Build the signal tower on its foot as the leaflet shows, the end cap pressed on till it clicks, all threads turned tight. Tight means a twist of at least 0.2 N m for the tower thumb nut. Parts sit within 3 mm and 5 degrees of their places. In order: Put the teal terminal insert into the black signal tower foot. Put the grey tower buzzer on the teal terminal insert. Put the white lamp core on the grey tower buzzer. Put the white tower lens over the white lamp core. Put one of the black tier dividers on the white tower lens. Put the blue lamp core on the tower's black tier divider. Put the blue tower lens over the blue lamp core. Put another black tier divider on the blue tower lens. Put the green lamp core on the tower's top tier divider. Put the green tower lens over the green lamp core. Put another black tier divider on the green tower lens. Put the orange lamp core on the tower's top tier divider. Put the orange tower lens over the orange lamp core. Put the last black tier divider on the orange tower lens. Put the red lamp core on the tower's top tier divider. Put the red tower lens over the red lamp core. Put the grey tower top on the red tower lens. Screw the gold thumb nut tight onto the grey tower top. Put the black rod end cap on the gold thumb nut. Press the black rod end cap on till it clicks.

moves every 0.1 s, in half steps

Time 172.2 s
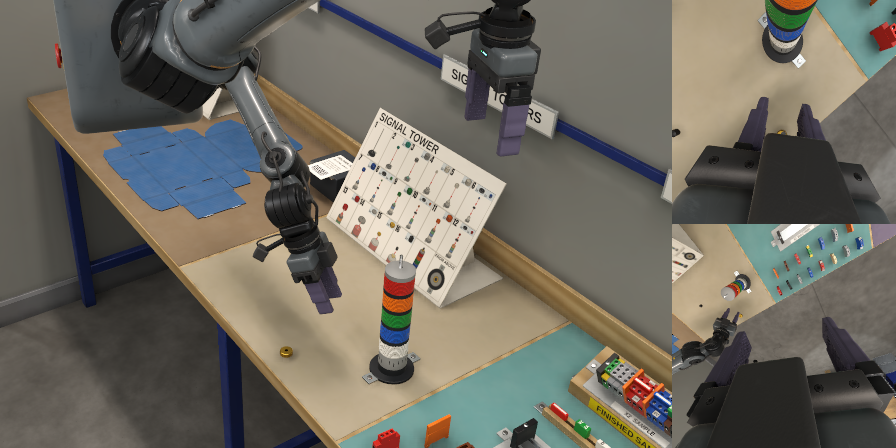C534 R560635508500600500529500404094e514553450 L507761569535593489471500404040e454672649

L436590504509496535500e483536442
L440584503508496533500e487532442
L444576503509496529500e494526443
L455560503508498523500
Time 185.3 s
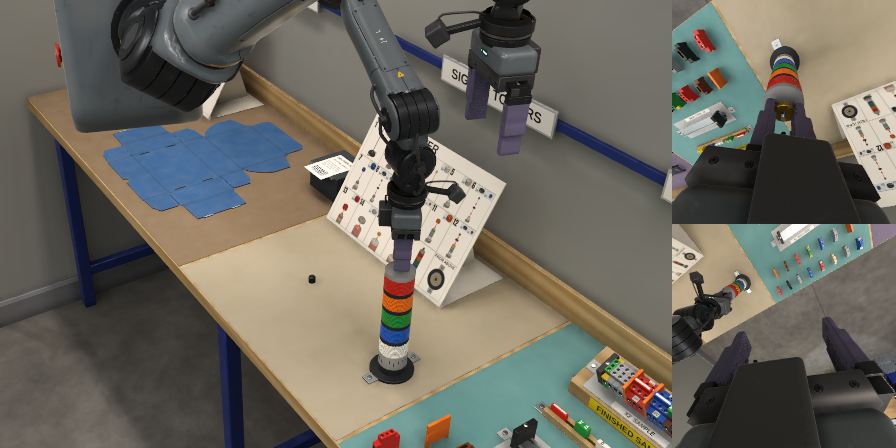C534 R560635508500600500529500404094e514553450 L540730563500600500511500599023e508615613

L498500501501610502500e500506500
L498500501500610500500e502504499
L498500501500610500500e500500500
L498500501501610502500e499500498
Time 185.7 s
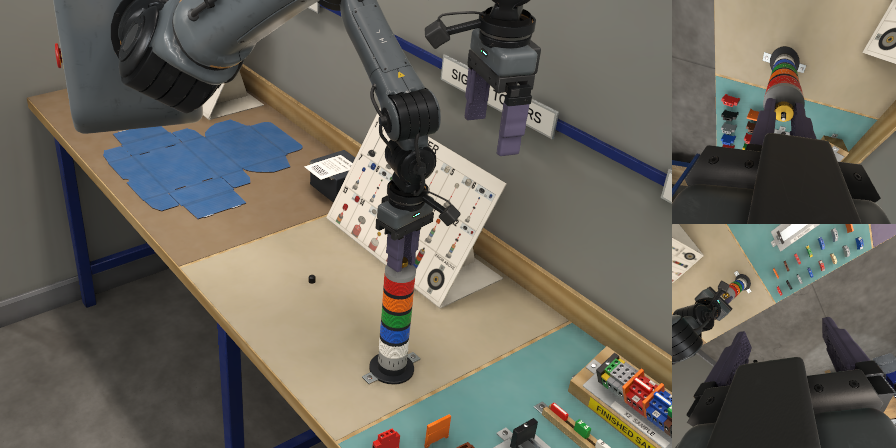C534 R560635508500600500529500404094e514553450 L540730563500600500582500558023e508615613

L498500501501606502500e498500501
L499500503500592500500e502500499
L499500503500574500500e501504502
L499500503501542502500
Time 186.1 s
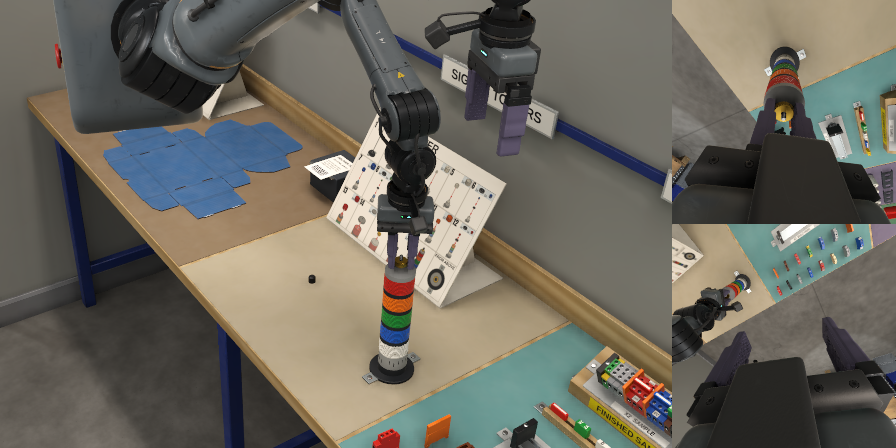C534 R560635508500600500529500404094e514553450 L540730563500600500600500492023e508616613

hold
L501500502500502500500
hold
hold
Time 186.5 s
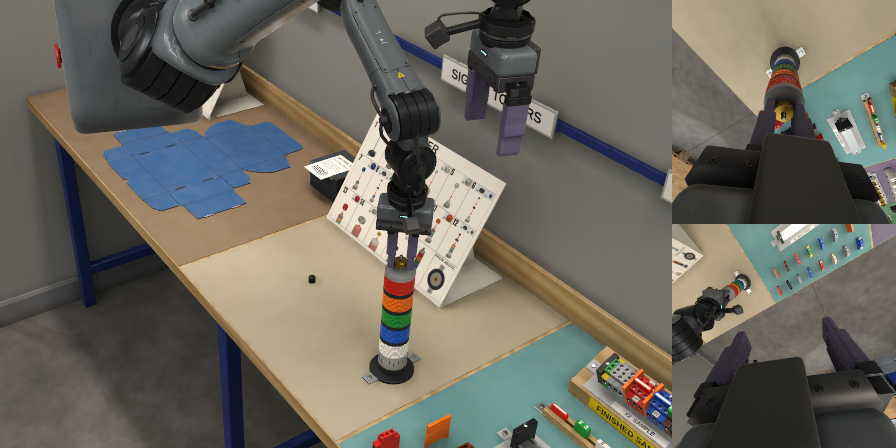C534 R560635508500600500529500404094e514553450 L540730563500600500599500485023e508616613

L501500502500482500510
L499500503500460500500
L499500503500432500500
L499500503501406502500
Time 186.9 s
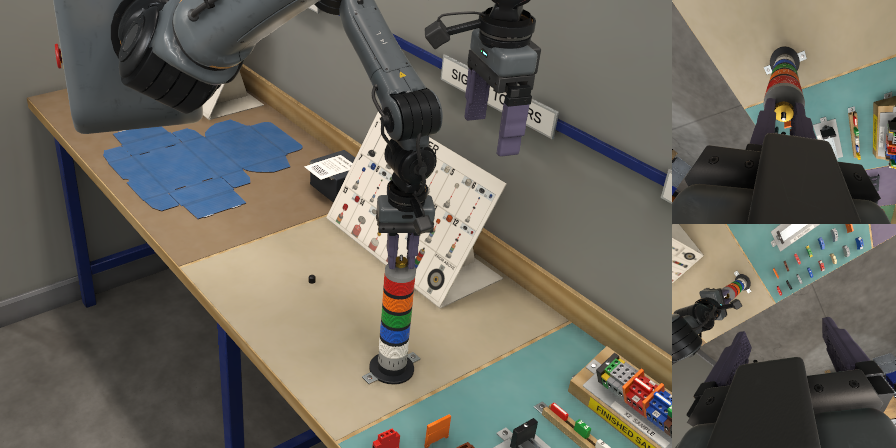C534 R560635508500600500529500404094e514553450 L540730563500600500599500515027e508618615

L498500501500392500500
L501500497500390500500
L500500500500390500500
L500500500500390500500
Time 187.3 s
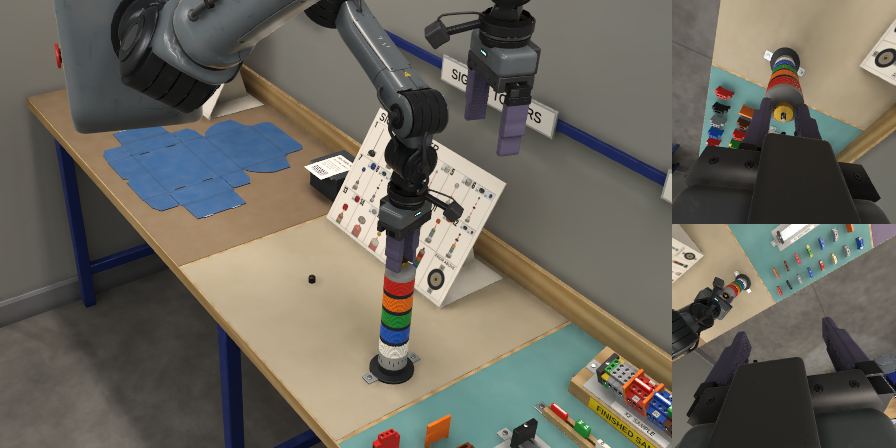C534 R560635508500600500529500404094e514553450 L540730563500600500555500583033e506626619

L500500500502392499500
L500500500502392499500
L499502498500392500500
L500502500500390500500e494518501
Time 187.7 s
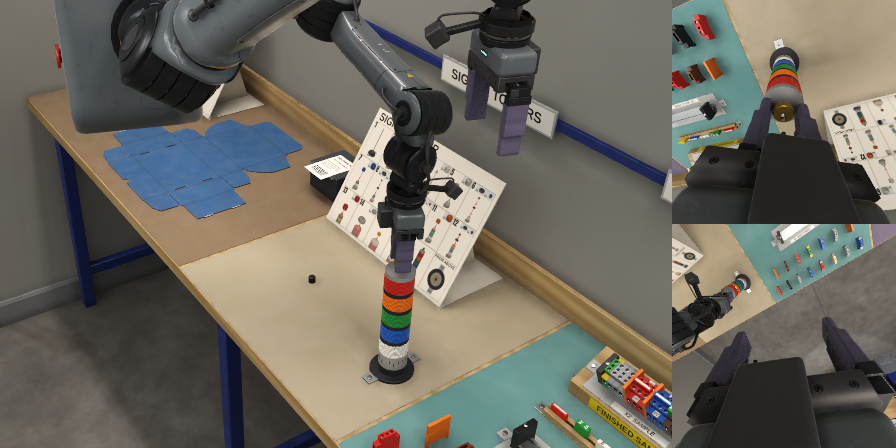C534 R560635508500600500529500404094e514553450 L540730563500600500486500599033e503634620

L500500500500390500500e498504501
L500498500500392500500e502498499
L500500500500392500500e503498497
L500500500500390500500e499504498
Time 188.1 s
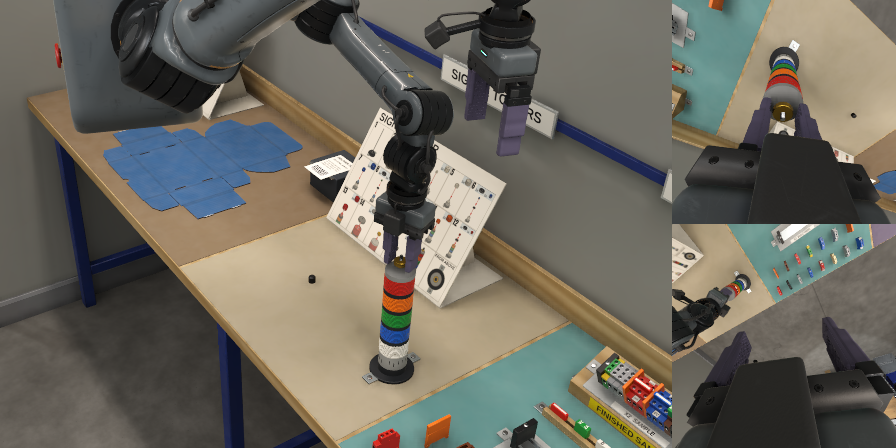C534 R560635508500600500529500404094e514553450 L540730563500600500417500556033e503634620

L500500500500390500500e501502497
L500500500502392499500e501496497
L500500500500392500500e502498499
L500500500500390500500e500500500
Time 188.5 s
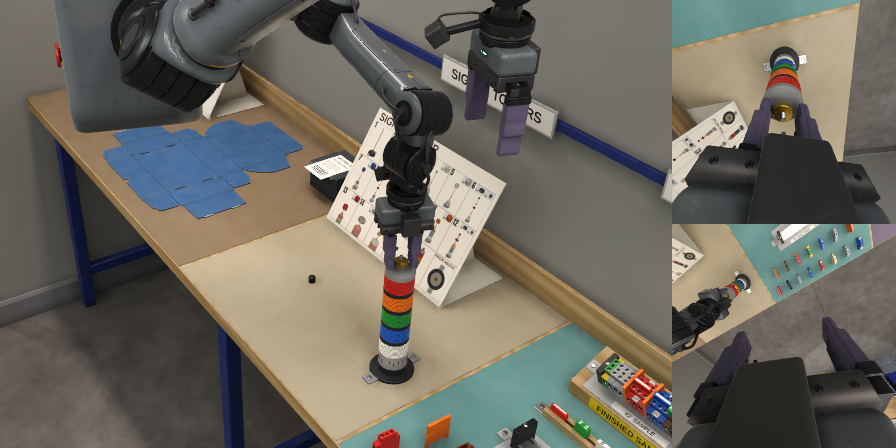C534 R560635508500600500529500404094e514553450 L540730563501600500406501466033e503634620

L499500503501390502500e501498497
L499500498500394500500e499502498
L500500500500408500500e500500500
L498500501500430500479e502498499
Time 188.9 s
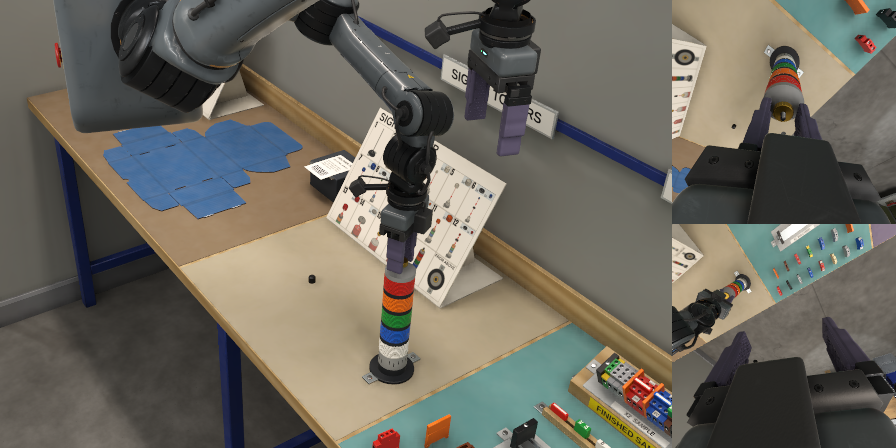C534 R560635508500600500529500404094e514553450 L539730563500600500458500409033e503634620

L502498499500474500500
L499500498500522500500
L500500500500566500500
L501500502500596500500e511470495
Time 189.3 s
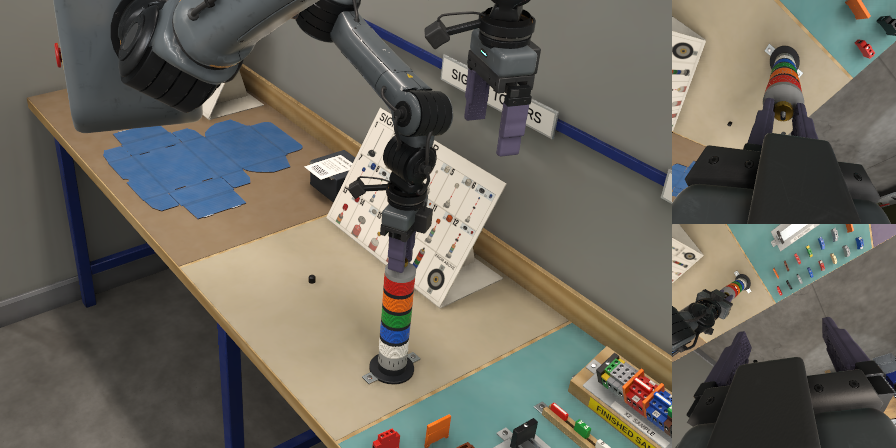C534 R560635508500600500529500404094e514553450 L539730563500600500448500414024e504632620

L502500499500606500500
L502500499500608500500
L501500497498610501500e511466491
L501500497498610501500
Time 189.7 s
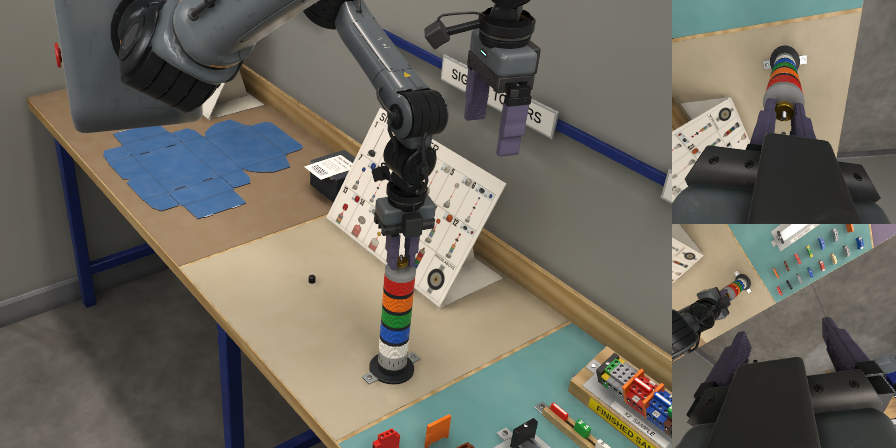C534 R560635508500600500529500404094e514553450 L540730563500600500402500480023e506625618

L501500497500610500500
L499500498500608500500e508460483
L499500498500608500500
L499500498500610500500e504480489
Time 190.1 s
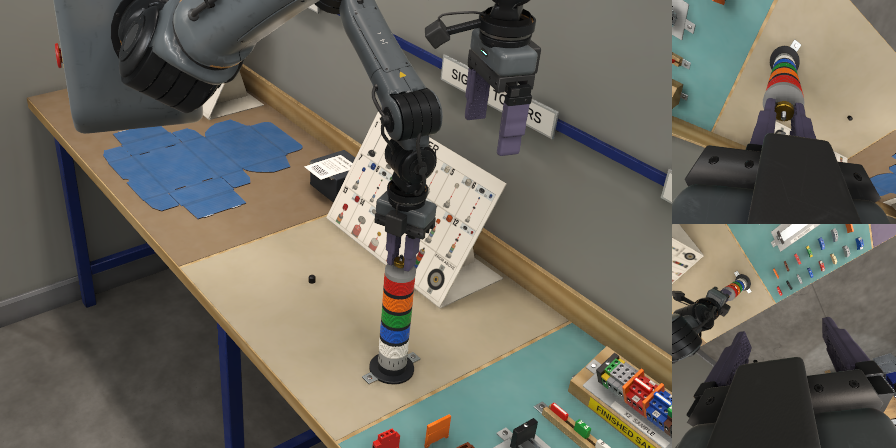C534 R560635508500600500529500404094e514553450 L540730563500600500420500560023e508617614

L499498498500610500500e501494497
L497498499498608501500e502496499
L497498499499608503500e501496497
L497498499500610500500e500496500
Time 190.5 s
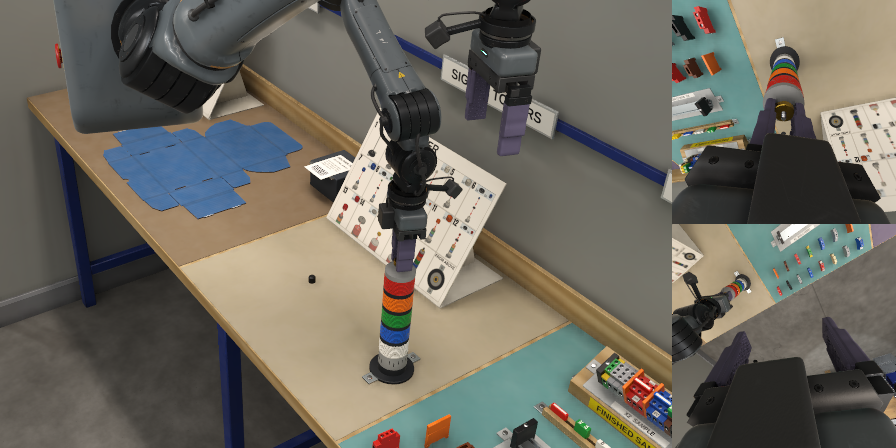C534 R560635508500600500529500404094e514553450 L540730563500600500490500600023e508616613

L497498499500610500500e499502503
L496498502501608502500e500502500
L496498502501608502500e499500503
L496498502501610502500e500500500
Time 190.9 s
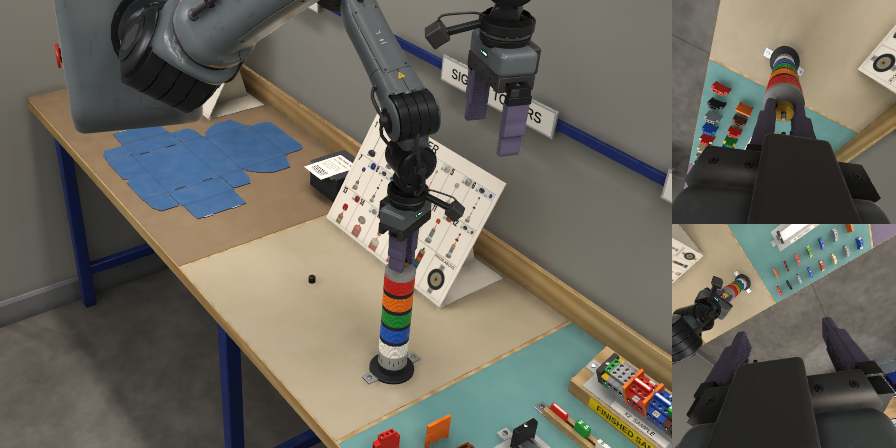C534 R560635508500600500529500404094e514553450 L540730563500600500567500574023e508616613

L497498503501610502500e501498497
L499498503501606502500e501500497
L499498503501592502500
L499498503501570502510e501500497
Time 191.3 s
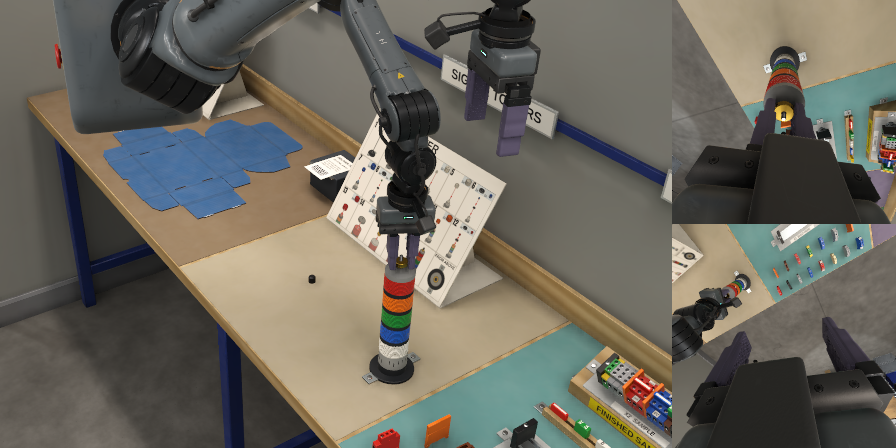C534 R560635508500600500529500404094e514553450 L540730563500600500600500505023e508615613

L499498503501526502500
L499498503500478500500
L499498503500434500500
L500500500501404502500
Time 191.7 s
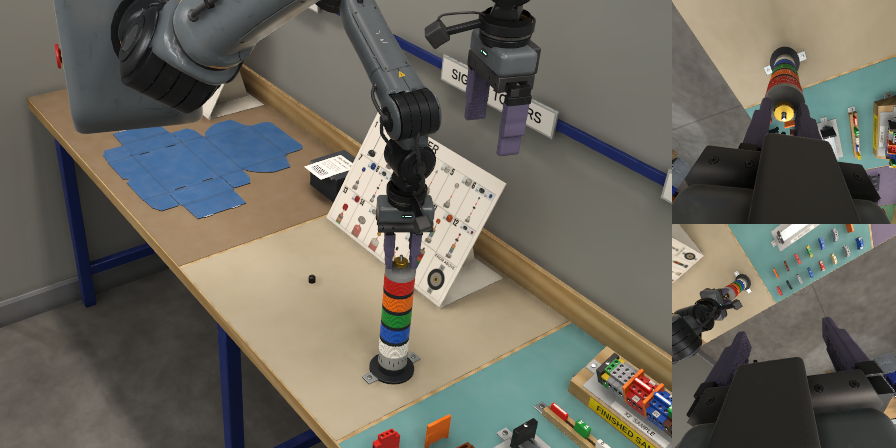C534 R560635508500600500529500404094e514553450 L539730563500600500599500515033e508618615

L500502500501392502500
L500502500500390500500
L501500502502392499500
L501500502502392499500
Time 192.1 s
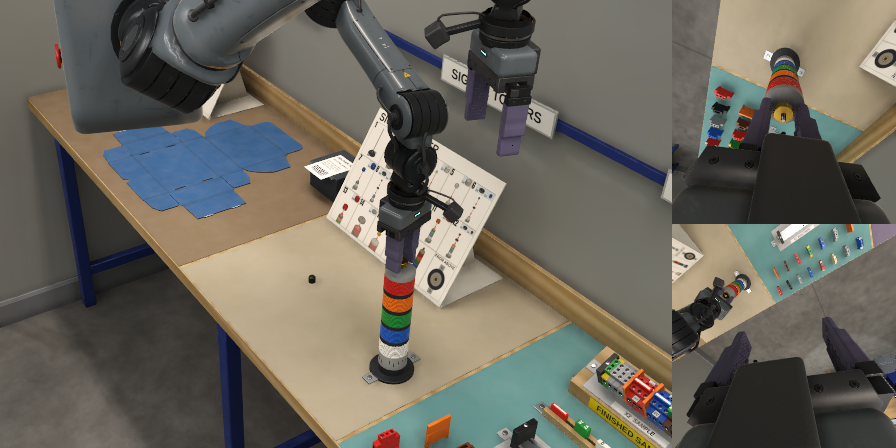C534 R560635508500600500529500404094e514553450 L540730563500600500555500583033e506626618

L500500500500392500500
L498502501500390500500
L500500500502390499500
L499500498502392499500e492518501
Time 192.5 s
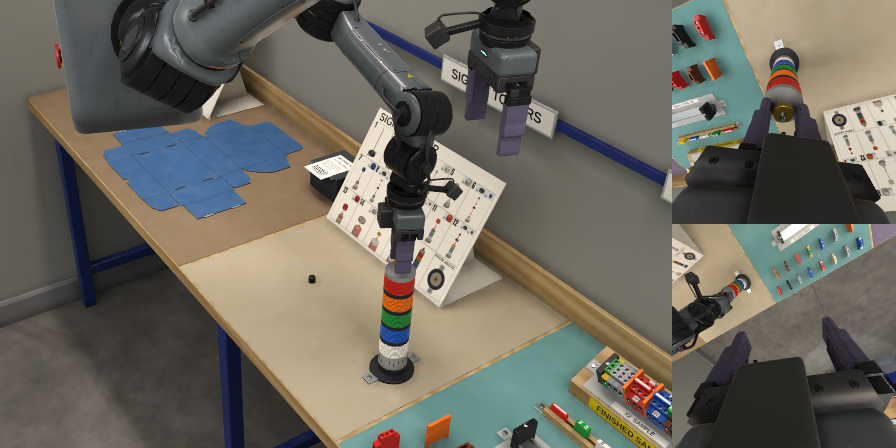C534 R560635508500600500529500404094e514553450 L540730563500600500475500597033e503633620

L500500500500392500500e496510502
L500500500500390500500e498502501
L500500500500390500500e502496499
L502500499500392500500e500500500
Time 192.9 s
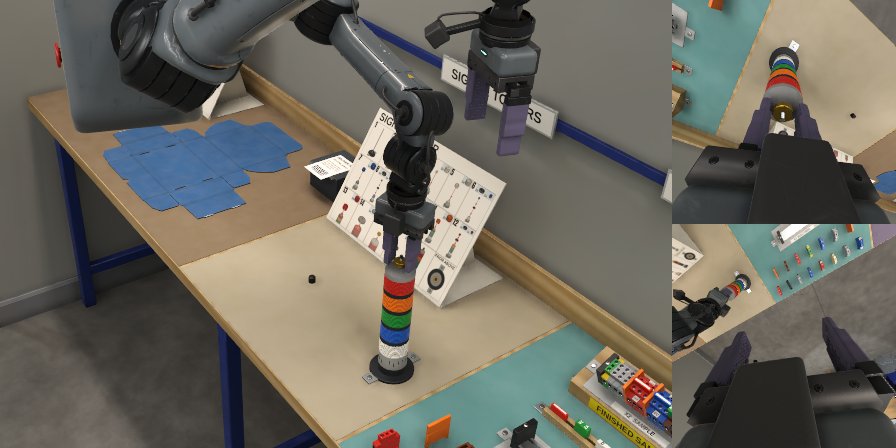C534 R560635508500600500529500404094e514553450 L540730563500600500411500546033e503634620

L500500500500392500500e502498499
L498500501502390499500e499502498
L500500500502390499500e499502498
L500500500500390500500e503498497
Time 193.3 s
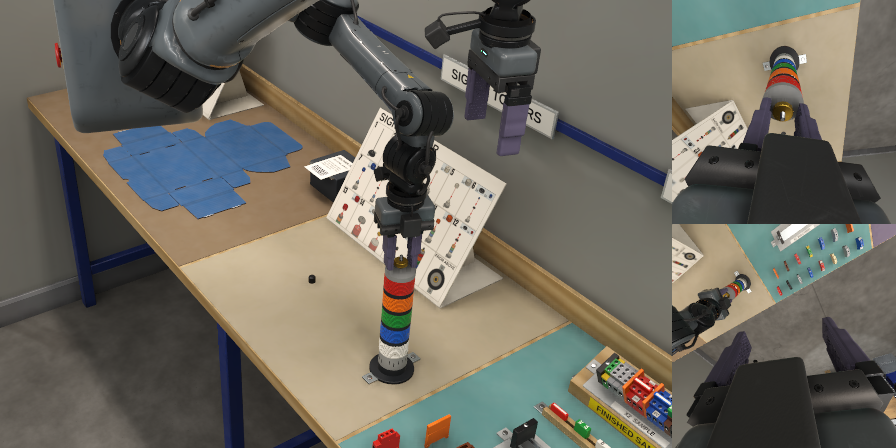C534 R560635508500600500529500404094e514553450 L540730563501600500406501465033e503635620

L500500500500392500500e500500500
L500500500500394500500e500500500
L500500500500406500500
L502498499500426500500e502496499
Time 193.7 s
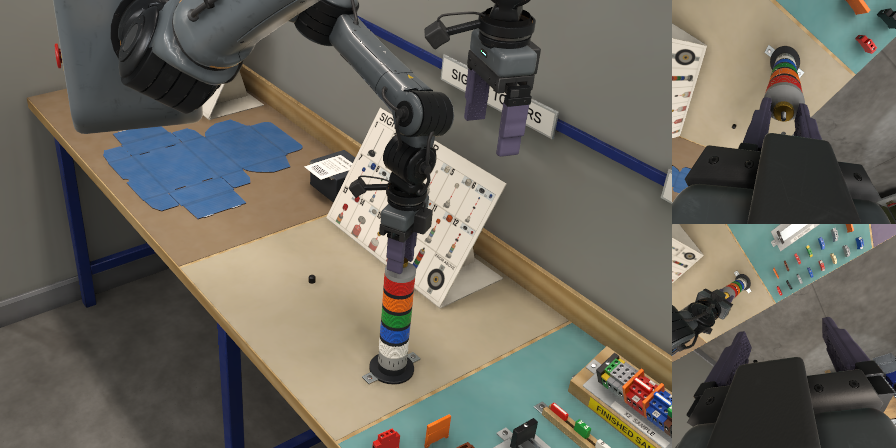C534 R560635508500600500529500404094e514553450 L540730563500600500451500413033e502635620

L500500500500458500500
hold
hold
hold
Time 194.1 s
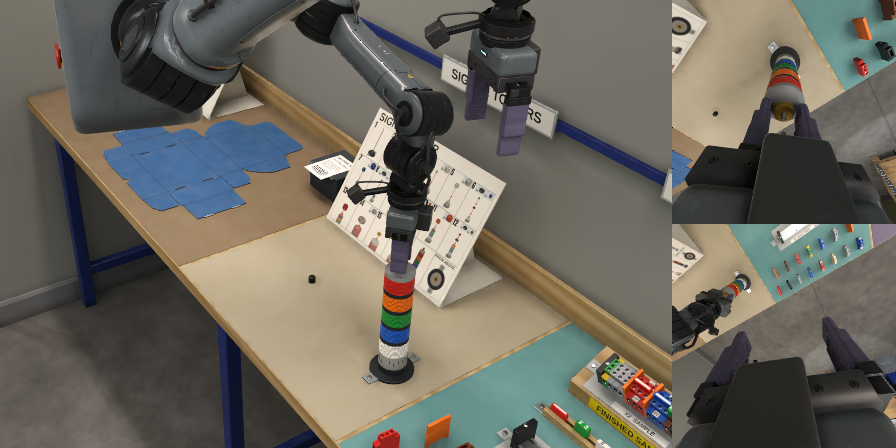C534 R560635508500600500529500404094e514553450 L540730563500600500475500403033e503634620

L500500500500516500479
L500500500500538500500
L500500500500570500500e509476496
L500500500500596500500
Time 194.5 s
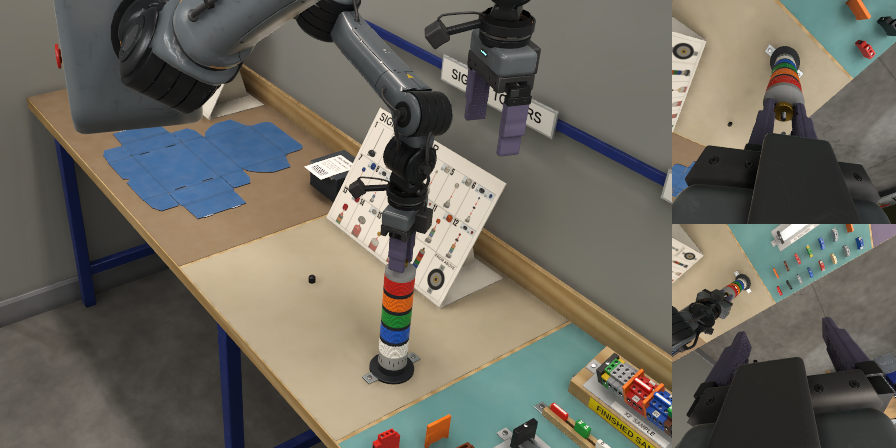C534 R560635508500600500529500404094e514553450 L540730563500600500448500415024e504632620

L500500500500606500500
L500500500500608500500
L500500500500610500500e513464485
L499500498500610500500
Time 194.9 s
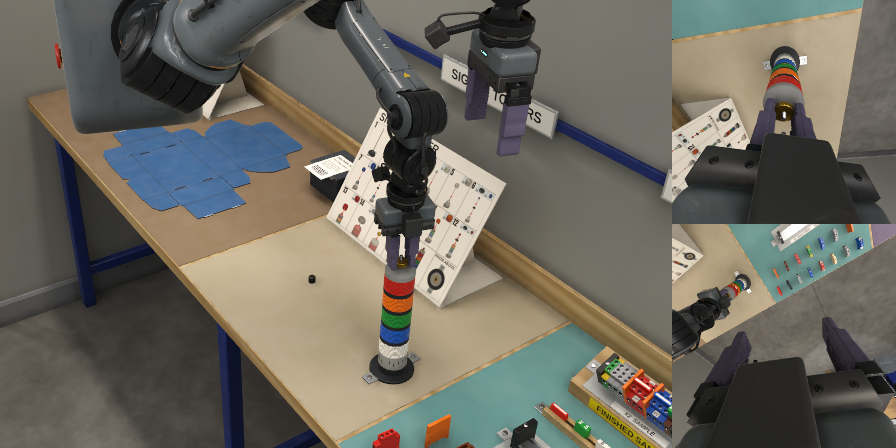C534 R560635508500600500529500404094e514553450 L540730563501600500402501480024e506624618

L499500498500608500500
L499500498500608500500
L499500498500610500500e508460479
L499500498501610502500e505476482
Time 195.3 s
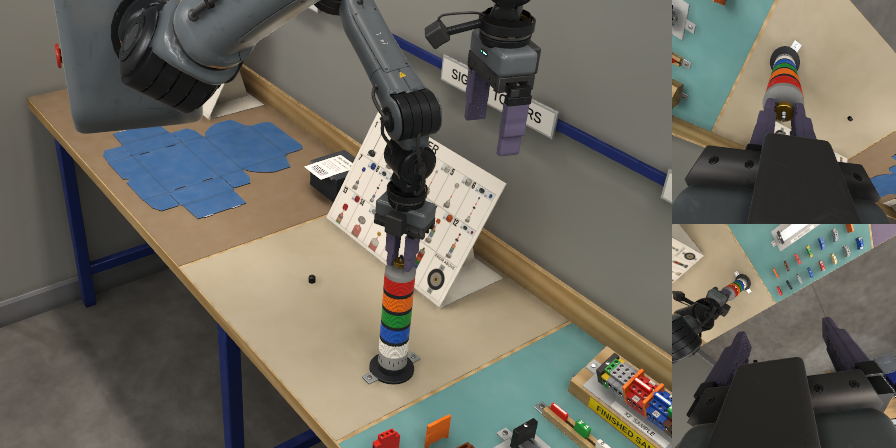C534 R560635508500600500529500404094e514553450 L540730563501600500420501560024e508617614

L499500498501610502500e501494493
L499500498498608501500e499498503
L497498499498608501500e502498499
L498498501500610500500e502500499
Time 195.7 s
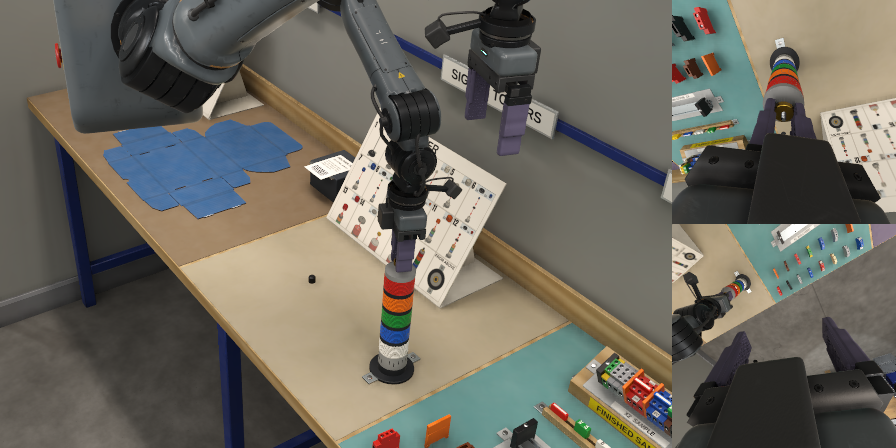C534 R560635508500600500529500404094e514553450 L540730563500600500490500600024e508616613

L498498501500610500500e502502499
L498498501500608500500e501504502
L498498501500608500500e501504502
L498498501500610500500e503498497
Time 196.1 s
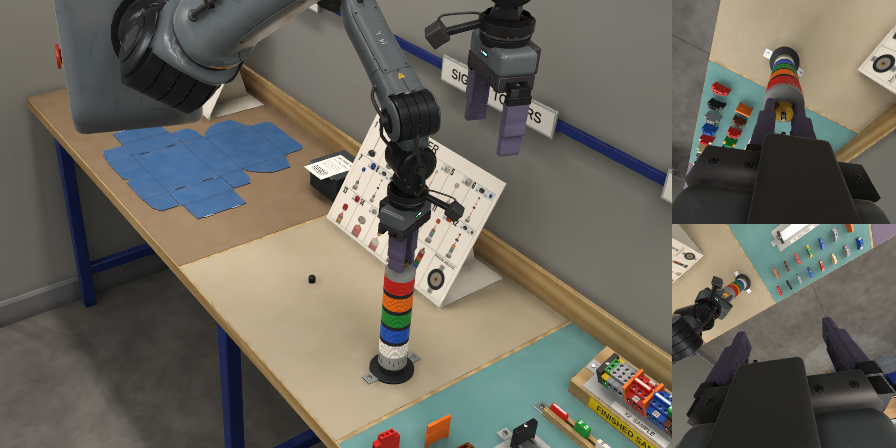C534 R560635508500600500529500404094e514553450 L540730563500600500567500574024e508616613

L498498501501610502500e499498498
L498498501501606502500e498498501
L499498503500592500500e501500502
L499498503500572500510e501498502
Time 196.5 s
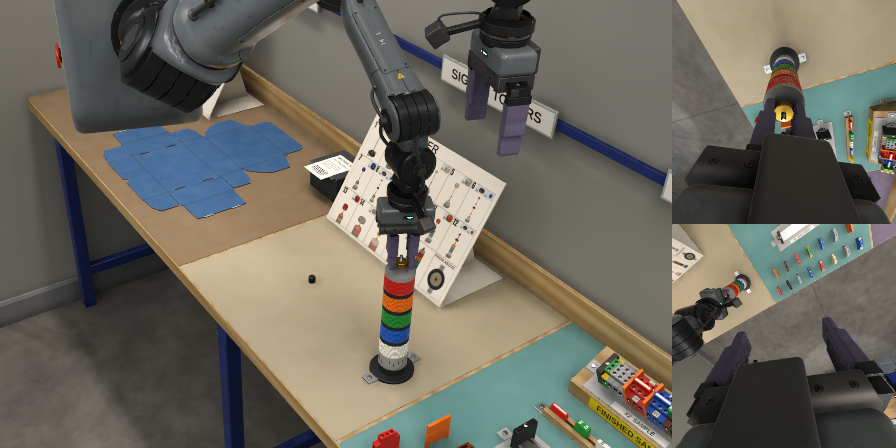C534 R560635508500600500529500404094e514553450 L540730563500600500600500505024e508616613

L499498503501526502500
L499498503501478502500
L501500502500434500500
L500500500500404500500
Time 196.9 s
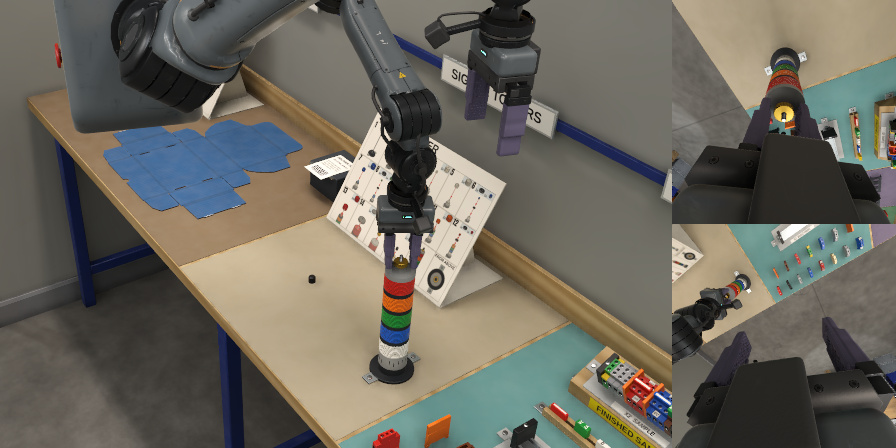C534 R560635508500600500529500404094e514553450 L540730563500600500600500506034e508618615

L500500500500392500500
L501500502500390500500
L500500500500390500500
L500500500502390499500
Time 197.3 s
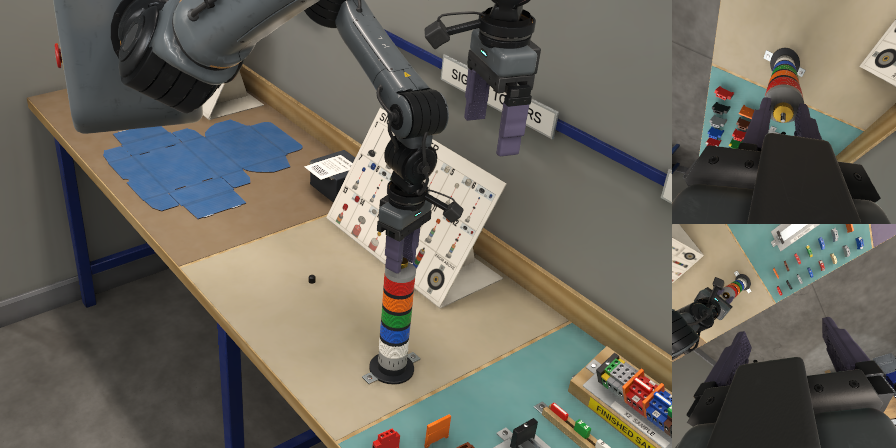C534 R560635508500600500529500404094e514553450 L540730563500600499555501583034e506626618

L500502500502392499500
L500502500500392500500
L500500500500390500500
L500500500500390500500
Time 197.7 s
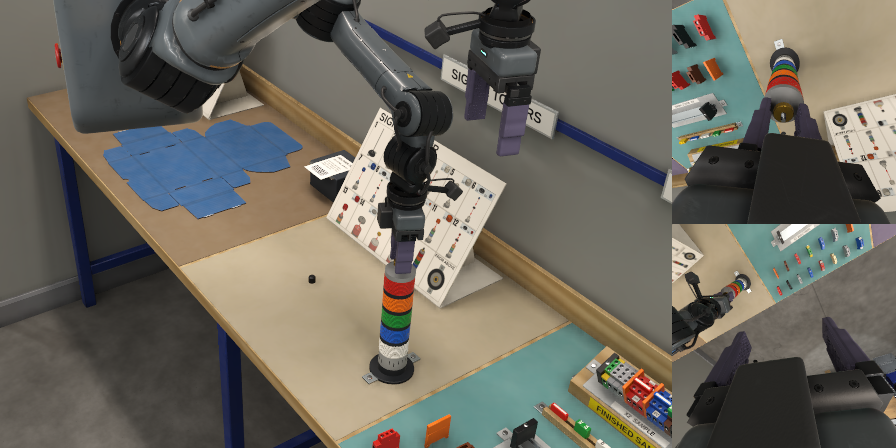C534 R560635508500600500529500404094e514553450 L540730563500600499486501599034e503633620

L500500500502392499500e496510500
L500500500502392499500e505492496
L501500497500392500500e502494499
L498500501500390500500e500502500
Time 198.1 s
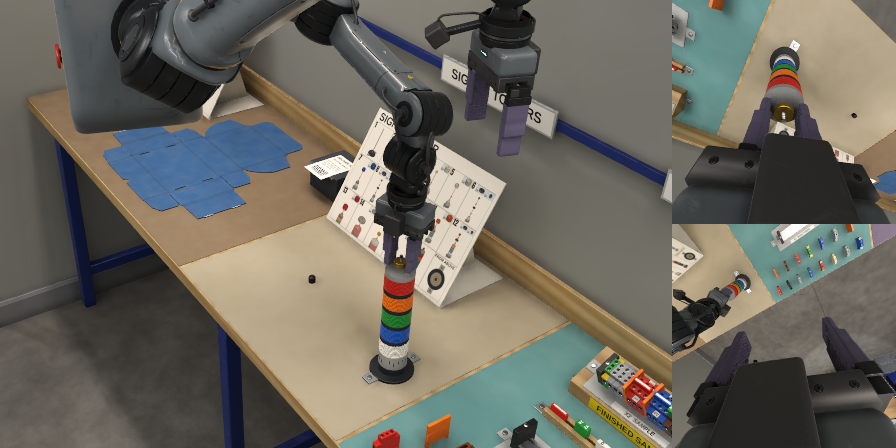C534 R560635508500600500529500404094e514553450 L540730563500600500412501547034e503634620

L500500500500390500500e500500500
L500500500500392500500e500500500
L501500502500392500500e502496499
L500500500500390500500e501498497
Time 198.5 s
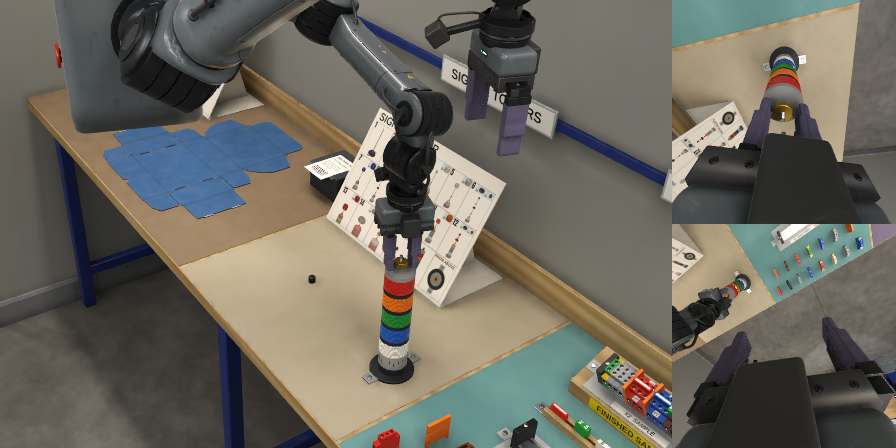C534 R560635508500600500529500404094e514553450 L540730563500600500406500466034e503634620

L500500500500390500500e501500497
L500500500500394500500e501500497
L500500500500408500500
L500498500500430500479e502496499
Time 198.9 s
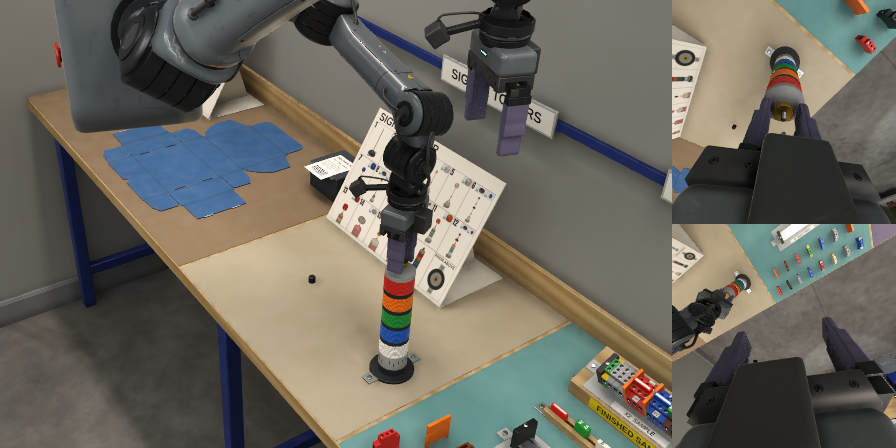C534 R560635508500600500529500404094e514553450 L540730563501600500458500409034e502635620

L498500501501474502500
L502500499500522500500
L500500500500566500500
L500500500500596500500e511470495
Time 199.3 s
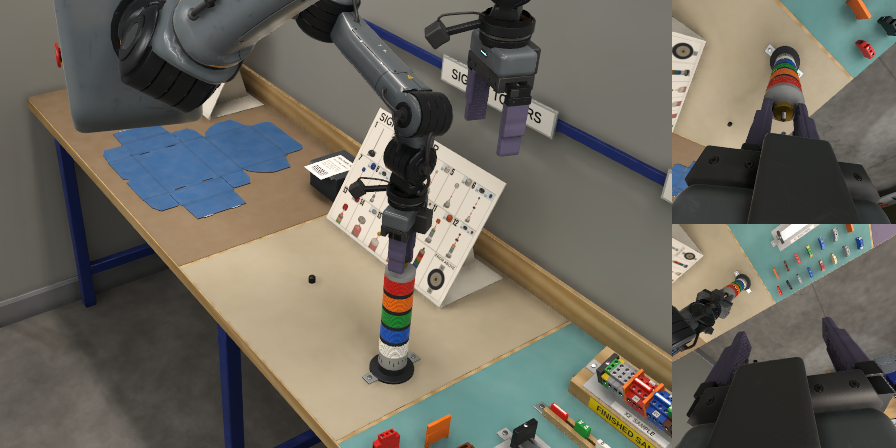C534 R560635508500600500529500404094e514553450 L540730563500600500448500415025e504632620

L502498499500606500500
L502498499500608500500
L501498497498610501500e511462491
L501498497498610501500
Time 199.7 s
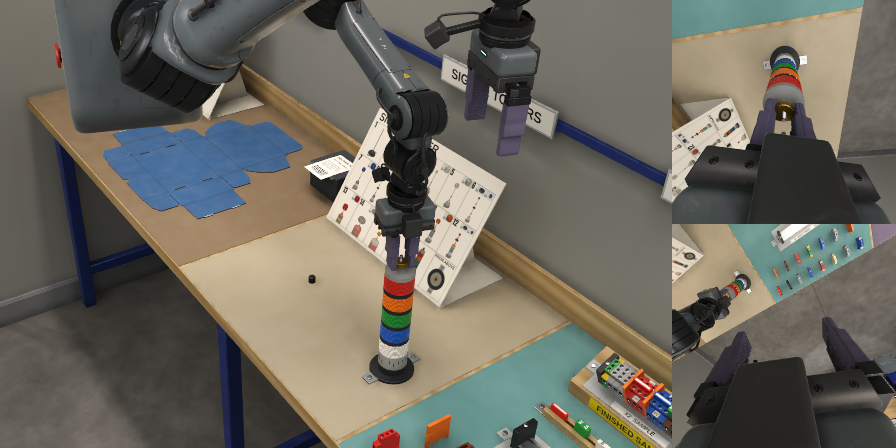C534 R560635508500600500529500404094e514553450 L540730563500600500405500470024e506625618

L499498498500608500500
L499498498500608500500
L499498498500610500500e510462478
L499498498500610500500e506472484
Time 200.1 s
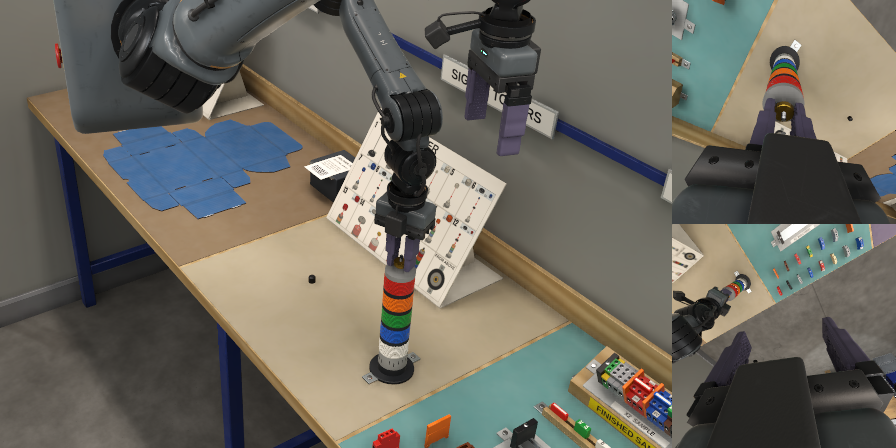C534 R560635508500600500529500404094e514553450 L540730563500600500420500560024e508617614

L499498498500608500500e501494497
L497498499500610500500e502502499
L497498499499610503500e500496500
L497498499499610503500e500500500
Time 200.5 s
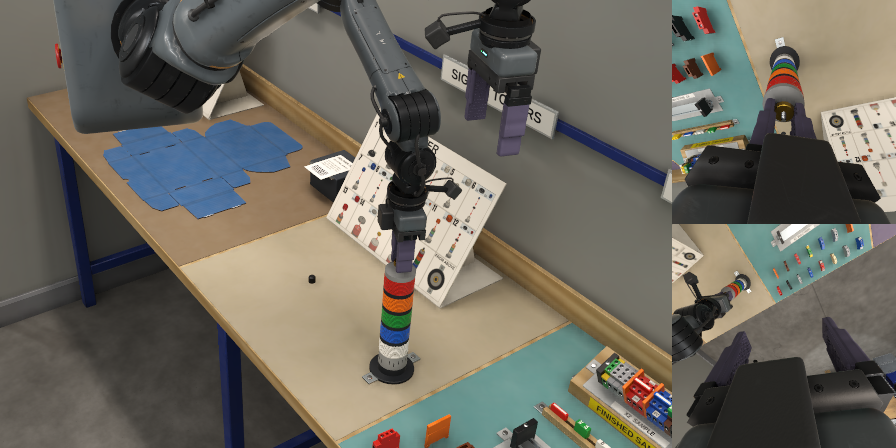C534 R560635508500600500529500404094e514553450 L540730563500600500491500600024e508616613

L498498501500608500500e502502499
L498498501500608500500e499498503
L498498501500610500500e499496503
L498498501500610500500e501504502
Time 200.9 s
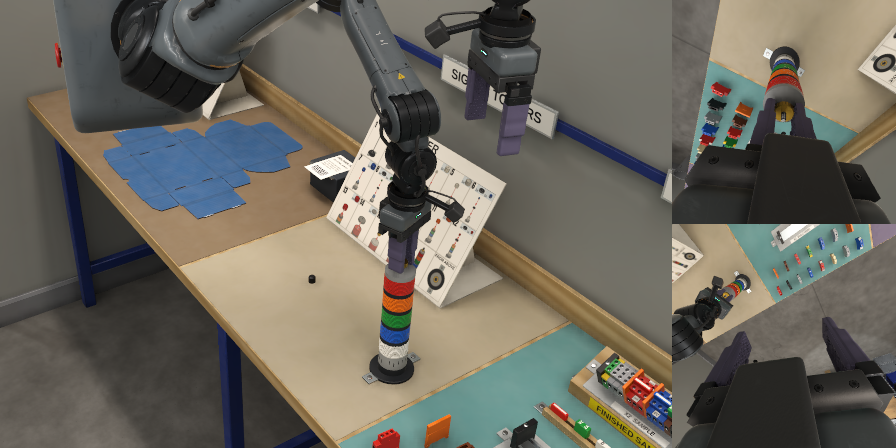C534 R560635508500600500529500404094e514553450 L540730563500600500568500574024e508616613

L498498501501608502500e500502500
L499498503501606502500e498494501
L499498503500594500500e502500499
L499498503500574500500
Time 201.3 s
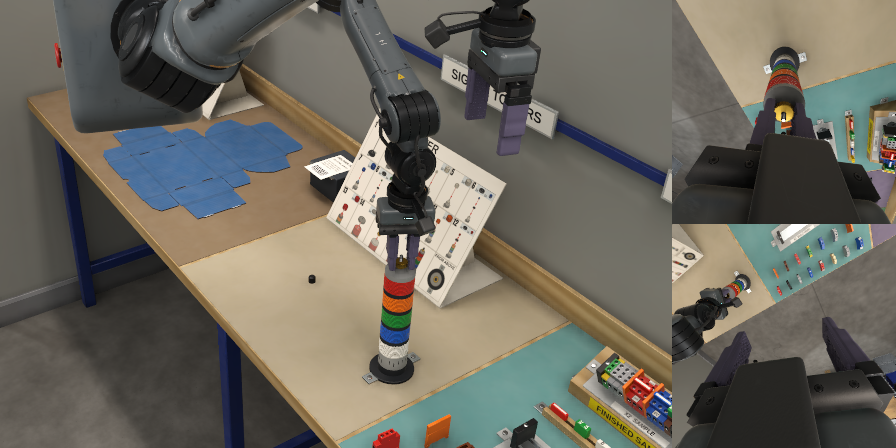C534 R560635508500600500529500404094e514553450 L540730563500600500600500504024e508616613

L499498503501540502500e500500500
L499498503501512502500
hold
hold
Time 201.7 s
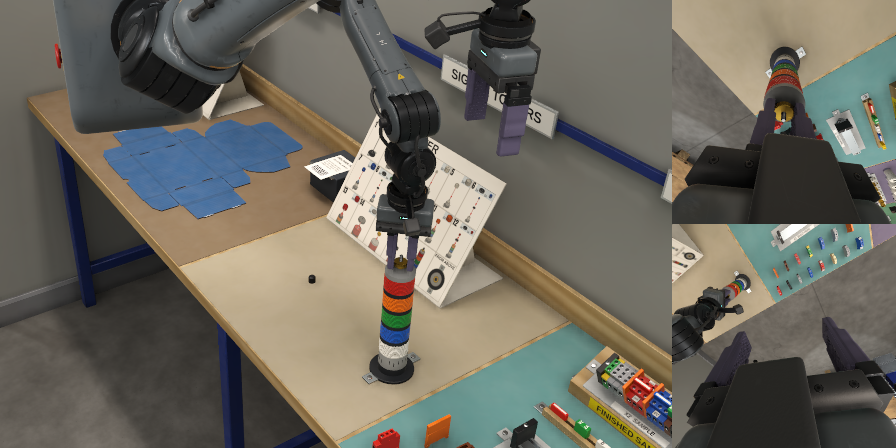C534 R560635508500600500529500404094e514553450 L540730563500600500599500486024e508616613

L499498503500484500510
L499498503500462500500
L499498503501430502500
L499498503501404502500
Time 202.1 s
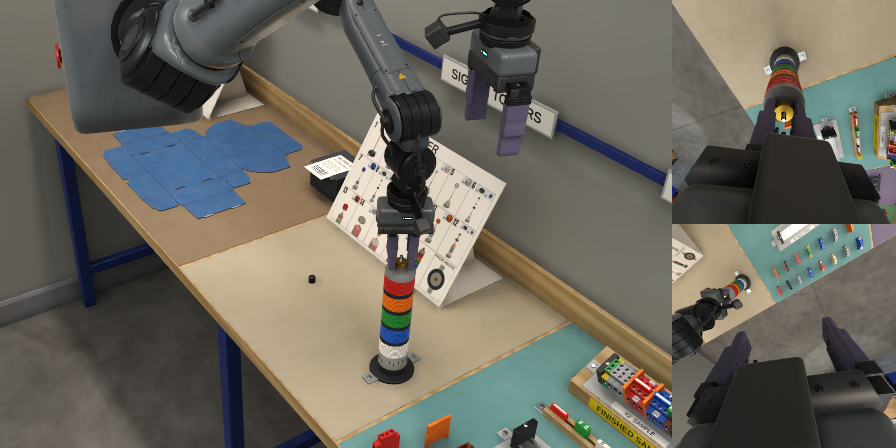C534 R560635508500600500529500404094e514553450 L540730563500600500599500515028e508619615

L499498503500392500500
L500500500500390500500
L500502500500390500500
L500502500500390500500
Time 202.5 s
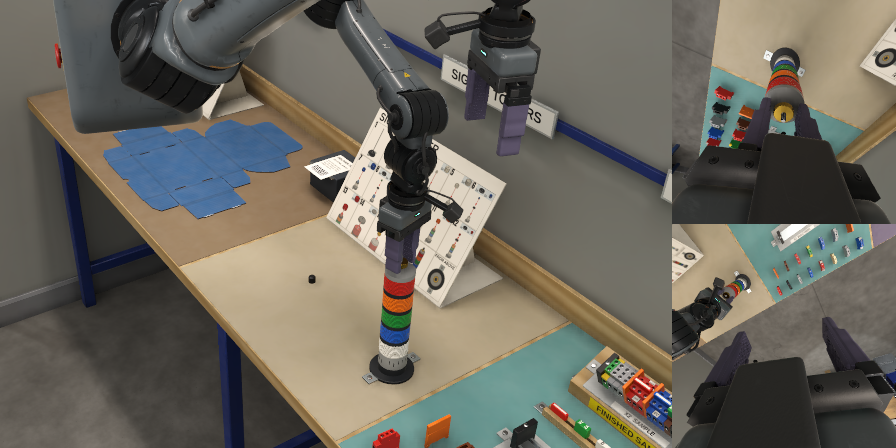C534 R560635508500600500529500404094e514553450 L540730563500600500556500583034e506627619

L500500500500390500500
L500500500502392499500
L499500498503392501500
L500500500500390500500e493518503
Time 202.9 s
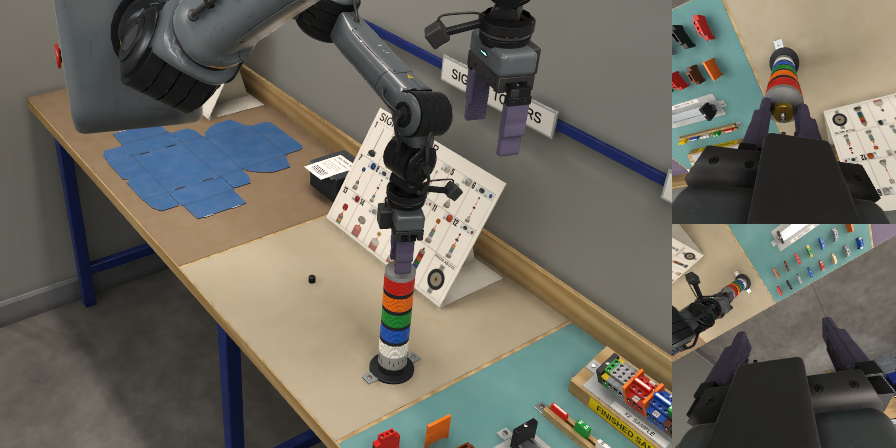C534 R560635508500600500529500404094e514553450 L540730563500600500476500597034e503634620

L501500502500390500500e497506503
L500500500500392500500e500502500
L499500498500392500500e500500500
L500500500502390499500e501498497
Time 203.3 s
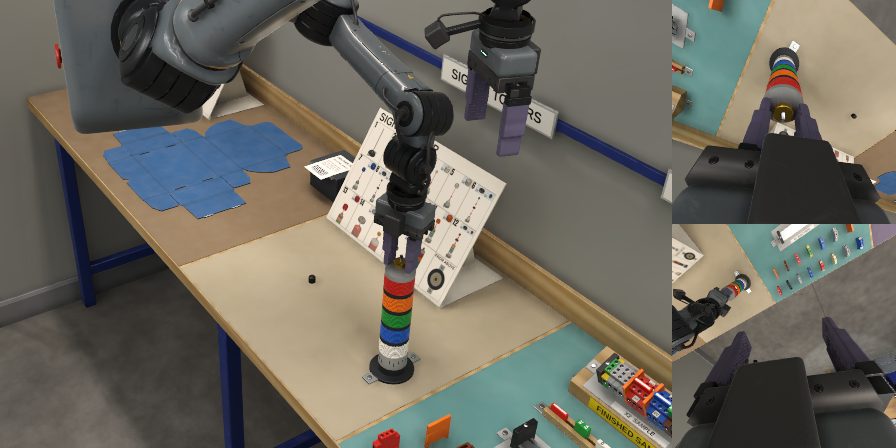C534 R560635508500600500529500404094e514553450 L540730563500600499412500547034e503635620

L501500502502390499500e501498497
L500500500500392500500e498504501
L500500500500390500500e499504498
L500500500500390500500e503498497
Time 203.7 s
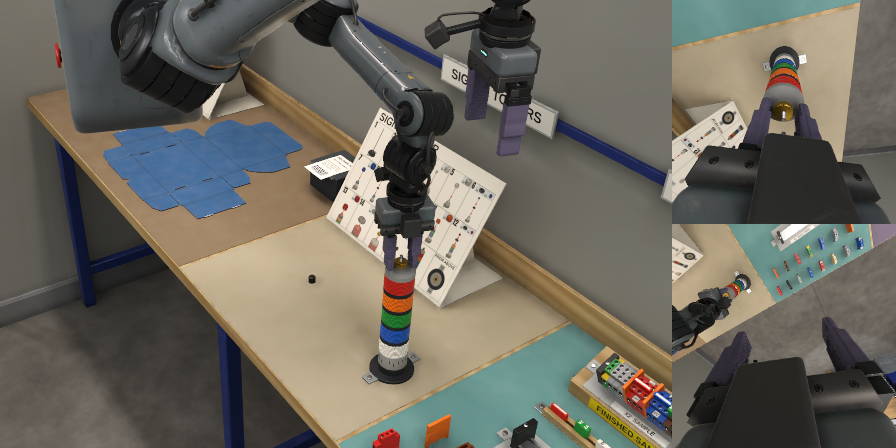C534 R560635508500600500529500404094e514553450 L540730563500600500403500476034e502635620

L499500498500392500500e502498499
L500500500500394500500e502498499
L500500500500408500500e501500497
L500500500500430500479e502494499
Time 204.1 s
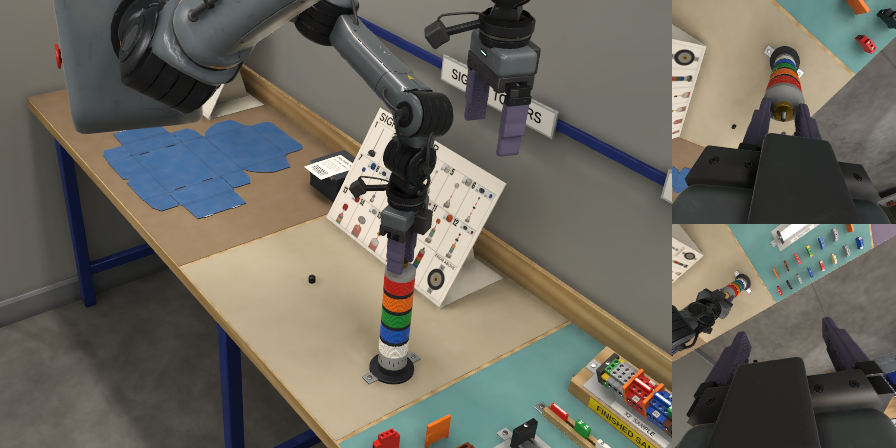C534 R560635508500600500529500404094e514553450 L540730563500600500457500410034e503635620

L500500500500474500500
L500498500500522500500
L500500500500566500500
L500500500500596500500e512468492
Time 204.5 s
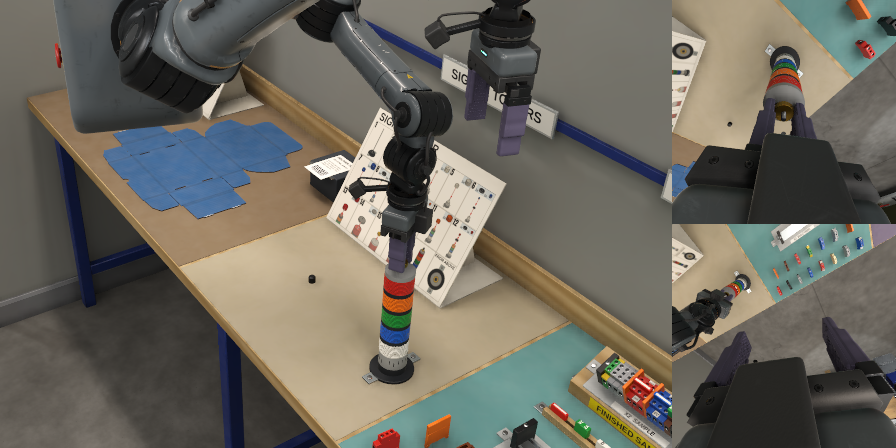C534 R560635508500600500529500404094e514553450 L540730563500600500456500410024e504632620

L500500500500606500500
L500500500500608500500
L500500500500610500500
L499500498500610500500e511462486
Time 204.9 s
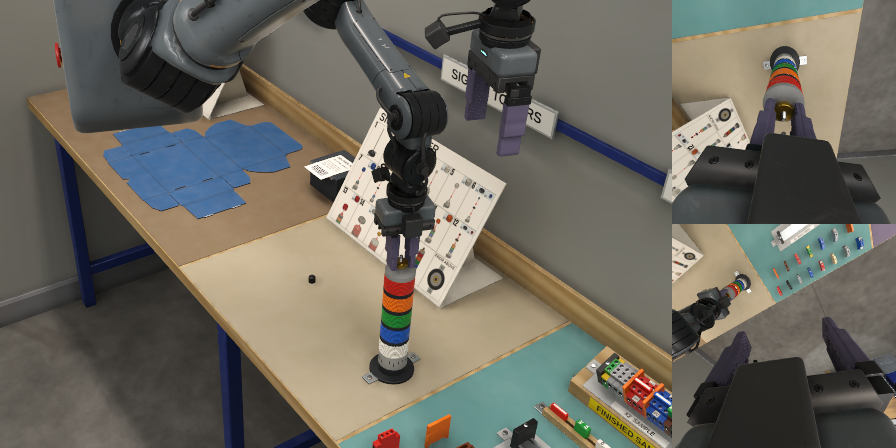C534 R560635508500600500529500404094e514553450 L540730563500600500402500480024e506625618

L499500498500610500500
L499500498500610500500
L499500498500608500500
L499500498500608500500e505480487
